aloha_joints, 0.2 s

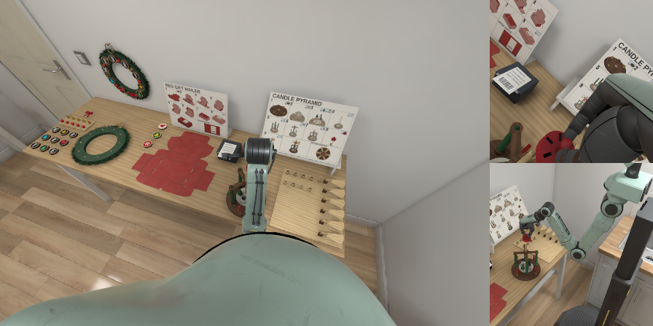R joints -14 13 131 -3 -105 4, 553 129 316, 2 1 -100, 99 15 3, 5, tips 20 38 149, 22 70 150, 8 54 76, -13 52 67. Torso joints 784. Base. Camera 101 22 936, 57 18 -80, 30 -95 0
[-0.249, 0.222, 2.284, -0.057, -1.836, 0.063, 0.05, 0.020, 0.038, 0.149, 0.022, 0.070, 0.150, 0.008, 0.054, 0.076, -0.013, 0.052, 0.067, 0.784, 0.000, 0.000, 0.000]

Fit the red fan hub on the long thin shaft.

[-0.250, 0.220, 2.284, -0.057, -1.835, 0.065, 0.00, 0.022, 0.050, 0.146, 0.024, 0.058, 0.147, 0.008, 0.055, 0.076, -0.013, 0.051, 0.068, 0.784, 0.000, 0.000, 0.000]
